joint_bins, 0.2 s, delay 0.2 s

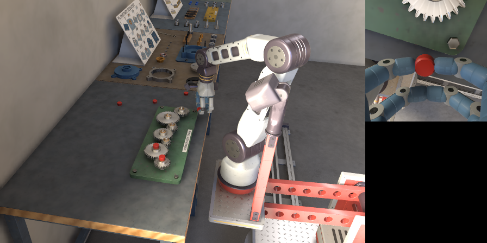R joints 43 -20 137 0 63 28, 498 -167 38, 0 0 -100, 33 -94 0, 16, tips 19 -17 130, 18 15 130, -18 6 129, -18 -5 129. Torso joints 185. Base. Camera 403 1109 826, 12 -82 -55, -99 -17 3

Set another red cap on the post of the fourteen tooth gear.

88 125 125 128 135 152 2 128 128 128 128 128 128 128 128 128 128 128 128 128 128 128 128
